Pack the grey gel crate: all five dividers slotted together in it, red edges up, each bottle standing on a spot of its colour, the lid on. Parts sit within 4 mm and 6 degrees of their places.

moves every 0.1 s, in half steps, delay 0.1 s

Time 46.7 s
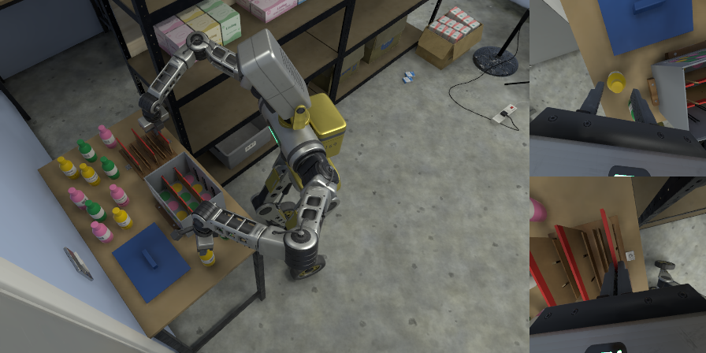C558 R383797494486598516575500566003e434729542 L442786363480598496481500598048e516718334

R523416457500484500500
R531422442502476499500e500460478
R532426435502470499500e499458471
R533428432499466498500
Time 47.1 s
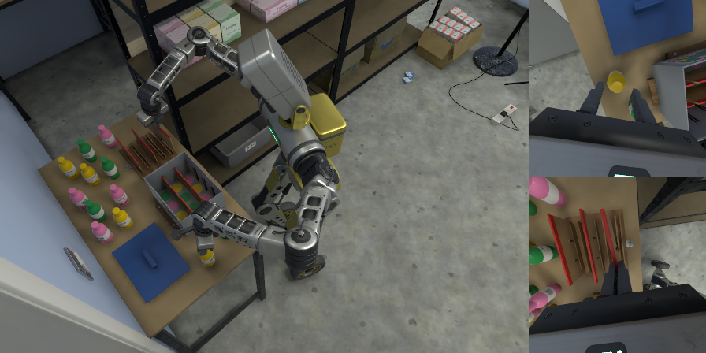C558 R389779482483598514563500578003e435721537 L442786363480598496481500598048e516718334

R535436436499464498500
R534448438500464500500
R531468437500464500500
R532484439500464500500
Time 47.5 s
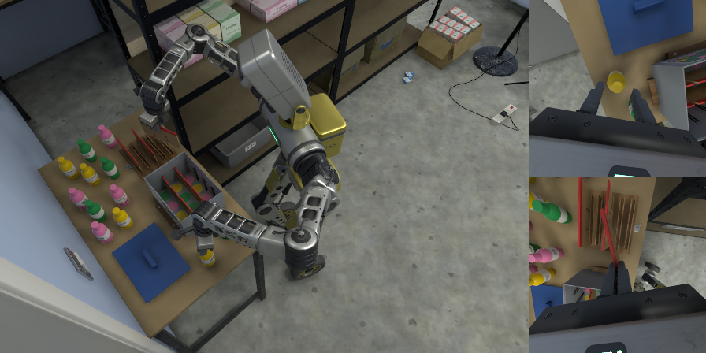C558 R397767468480598508539500592003e434716531 L442786363480598496481500598048e516718334

R530494443500464500500
R530498443499464498500e494488470
R530502443499464498500
R531500445500464500500
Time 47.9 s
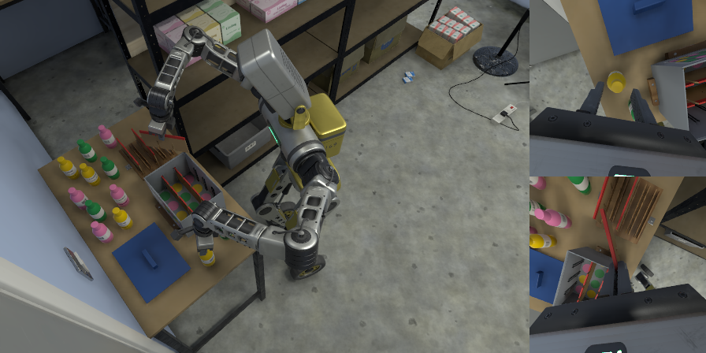C558 R403767457479598504516500599003e432713524 L442786363480598496481500598048e516718334

R531500445500464500500
R530500443500466500500
R530502443500466500500
R530500443499464498500
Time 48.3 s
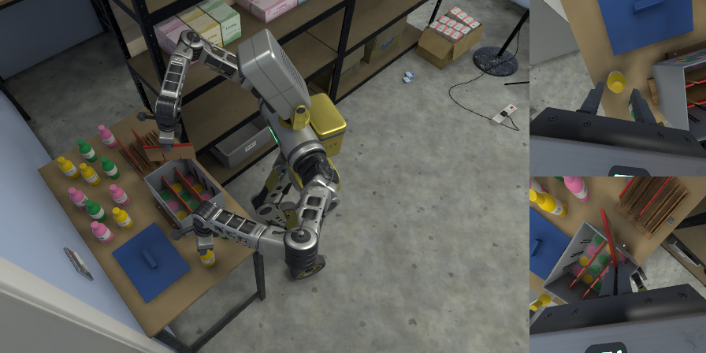C558 R410767445479598498489499599003e430713516 L442786363480598496481500598048e516718334

R531500442497464499500e497494462
R534500438498464501500
R535500436500464500500
R536500433500464500500
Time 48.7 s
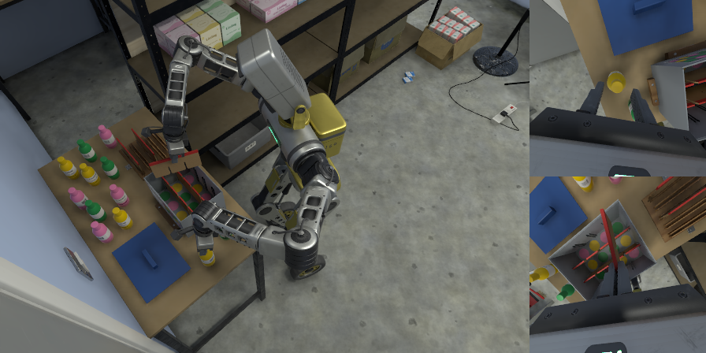C558 R417767431480598492462500592003e430712506 L442786363480598496481500598048e516718334

R539500429500464500500
R540500429500466500500
R534500438500474500500
R524502454498482501500
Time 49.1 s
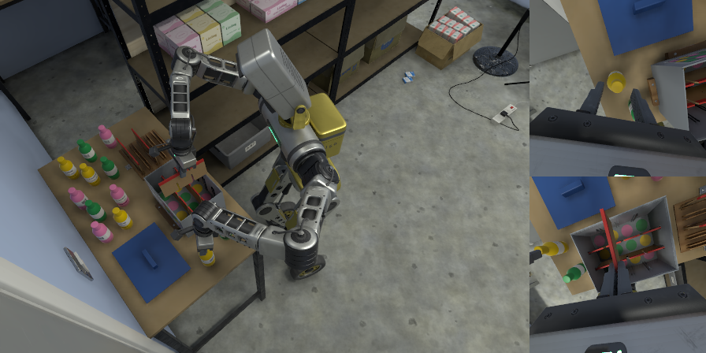C558 R426767415484598488438499578003e430713493 L442786363480598496481500598048e516718334

R513502478
R504500494
hold
R500500500
